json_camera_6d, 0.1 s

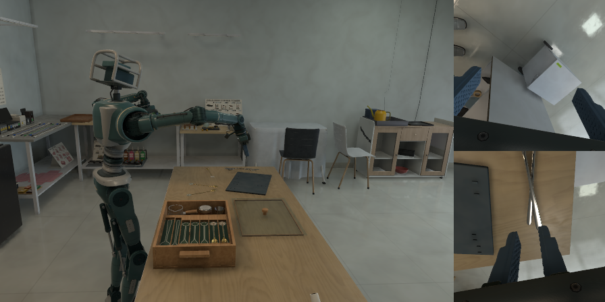R 116 16 1928, 26 93 27, -12 -24 96, 23. L -538 -195 2319, 22 93 29, 80 -34 49, 110. Base. Camera 1577, 2 -97 -25
{"right": {"position": [0.116, 0.016, 1.928], "rotation": [-0.956, 0.288, -0.049, -0.123, -0.244, 0.962], "gripper": 0.023}, "left": {"position": [-0.538, -0.195, 2.319], "rotation": [-0.554, -0.121, 0.824, 0.802, -0.344, 0.489], "gripper": 0.110}, "base": [0.000, 0.000, 0.000]}

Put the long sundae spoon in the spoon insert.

{"right": {"position": [0.083, 0.048, 1.939], "rotation": [-0.989, 0.125, -0.077, -0.107, -0.249, 0.963], "gripper": 0.010}, "left": {"position": [-0.538, -0.195, 2.319], "rotation": [-0.554, -0.121, 0.824, 0.802, -0.344, 0.489], "gripper": 0.110}, "base": [0.000, 0.000, 0.001]}
